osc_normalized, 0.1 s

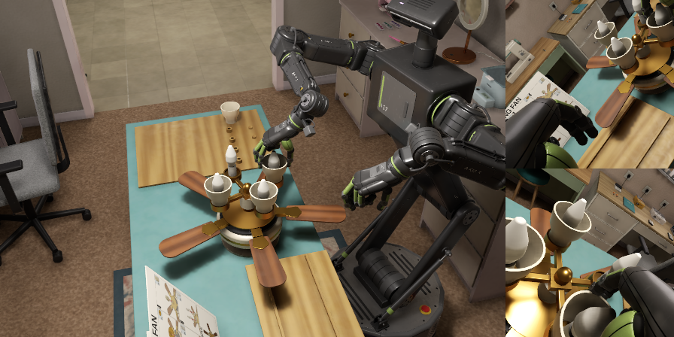R 494 -18 263, 4 2 -100, 90 -43 3, 68, tips 15 9 124, 23 92 127, 6 92 125, -10 43 57, -22 42 51. L 432 346 368, 0 -1 -100, -82 57 -1, 48, tips 15 -15 124, 24 -78 126, 6 -79 126, -9 -40 66, -22 -39 60. Base. Camera 1033 1063 1220, -31 -71 -63, -91 42 -4

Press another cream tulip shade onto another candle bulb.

[-0.003, -0.005, -0.015, 0.000, 0.000, 0.000, -0.10, 0.000, 0.002, -0.006, 0.002, -0.006, -0.006, 0.000, 0.000, 0.000, 0.000, 0.000, 0.000, 0.005, 0.000, -0.008, -0.002, 0.001, 0.000, 0.000, 0.000, 0.000, -0.01, 0.000, 0.000, 0.000, 0.000, 0.000, 0.000, 0.000, 0.000, 0.000, 0.000, 0.000, 0.000, 0.000, 0.000, 0.000, 0.000, 0.000, 0.000]
